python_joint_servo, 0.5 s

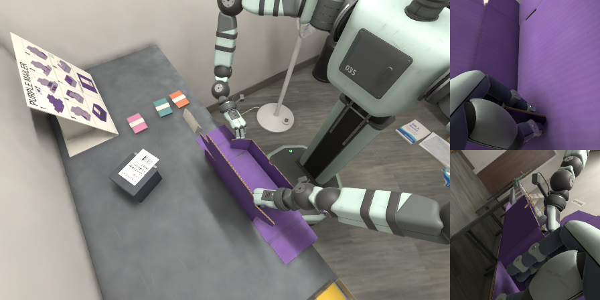R joints 94 48 20 99 -34 -31 -118, 391 -156 812, 10 48 -87, 5 87 49, 29, tips 16 -2 104, 17 38 104, 3 42 105, -10 42 102. L joints 96 30 41 105 5 20 -86, 483 80 795, 14 4 -99, -58 82 -4, 0, tips 11 -32 104, 17 -40 104, 4 -41 105, -11 -42 102. Torso joints 745. Base. Camera 689 197 1510, -27 -43 -86, -85 53 0
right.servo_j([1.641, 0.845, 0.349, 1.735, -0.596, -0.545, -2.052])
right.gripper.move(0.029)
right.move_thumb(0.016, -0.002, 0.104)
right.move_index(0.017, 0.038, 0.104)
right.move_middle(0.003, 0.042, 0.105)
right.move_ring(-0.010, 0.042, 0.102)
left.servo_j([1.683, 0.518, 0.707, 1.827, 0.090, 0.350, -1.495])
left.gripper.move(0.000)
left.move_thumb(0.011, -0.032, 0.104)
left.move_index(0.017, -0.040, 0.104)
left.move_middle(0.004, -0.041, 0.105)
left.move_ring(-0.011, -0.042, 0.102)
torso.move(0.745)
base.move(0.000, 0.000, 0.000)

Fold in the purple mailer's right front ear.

right.servo_j([1.659, 0.689, 0.449, 1.687, -0.496, -0.495, -1.902])
right.gripper.move(0.024)
right.move_thumb(0.013, 0.013, 0.104)
right.move_index(0.017, 0.035, 0.103)
right.move_middle(0.003, 0.040, 0.104)
right.move_ring(-0.010, 0.039, 0.102)
left.servo_j([1.665, 0.515, 0.700, 1.814, 0.082, 0.339, -1.504])
left.move_thumb(0.019, -0.070, 0.078)
left.move_index(0.015, -0.020, 0.092)
left.move_middle(0.004, -0.028, 0.098)
left.move_ring(-0.009, -0.037, 0.099)
torso.move(0.742)
